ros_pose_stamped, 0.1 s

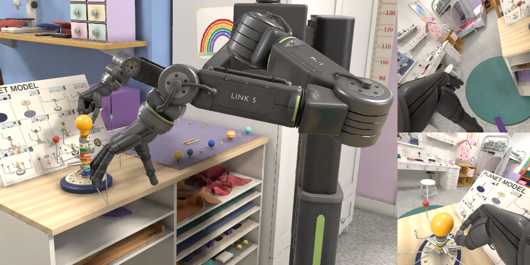R 551 -39 186, -4 44 -90, 100 7 -1, 4, tips 13 28 105, 13 51 105, 6 37 55, -8 35 49, -18 34 45. L 287 471 216, 0 0 -100, -99 -17 0, 81, tips 13 10 103, 18 -89 104, 3 -90 105, -11 -90 102, -24 -88 86. Base. Camera 57 1223 525, 13 -95 -27, -99 -14 2
right_pose: {position: {x: 0.5514, y: -0.0389, z: 0.1860}, orientation: {x: -0.665, y: -0.711, z: -0.151, w: 0.169}}
right_gripper: {position: 0.0039}
right_thumb: {thumb_x: 0.0132, thumb_y: 0.0276, thumb_z: 0.1048}
right_index: {index_x: 0.0131, index_y: 0.0514, index_z: 0.1051}
right_middle: {middle_x: 0.0058, middle_y: 0.0367, middle_z: 0.0553}
right_ring: {ring_x: -0.0083, ring_y: 0.0352, ring_z: 0.0491}
right_little: {little_x: -0.0182, little_y: 0.0339, little_z: 0.0451}
left_pose: {position: {x: 0.2870, y: 0.4712, z: 0.2162}, orientation: {x: -0.765, y: 0.643, z: 0.000, w: 0.002}}
left_gripper: {position: 0.0806}
left_thumb: {thumb_x: 0.0127, thumb_y: 0.0103, thumb_z: 0.1033}
left_index: {index_x: 0.0177, index_y: -0.0891, index_z: 0.1042}
left_middle: {middle_x: 0.0033, middle_y: -0.0896, middle_z: 0.1052}
left_ring: {ring_x: -0.0105, ring_y: -0.0901, ring_z: 0.1021}
left_little: {little_x: -0.0237, little_y: -0.0879, little_z: 0.0857}
base: {forward: 0.0000, left: 0.0000, turn_left: 0.000}

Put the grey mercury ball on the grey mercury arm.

right_pose: {position: {x: 0.5515, y: -0.0334, z: 0.1843}, orientation: {x: -0.665, y: -0.710, z: -0.154, w: 0.174}}
right_gripper: {position: 0.0000}
right_thumb: {thumb_x: 0.0141, thumb_y: 0.0338, thumb_z: 0.1025}
right_index: {index_x: 0.0140, index_y: 0.0455, index_z: 0.1034}
right_middle: {middle_x: 0.0057, middle_y: 0.0371, middle_z: 0.0547}
right_ring: {ring_x: -0.0084, ring_y: 0.0352, ring_z: 0.0486}
right_little: {little_x: -0.0177, little_y: 0.0344, little_z: 0.0447}
left_pose: {position: {x: 0.2872, y: 0.4712, z: 0.2161}, orientation: {x: -0.765, y: 0.643, z: 0.000, w: 0.002}}
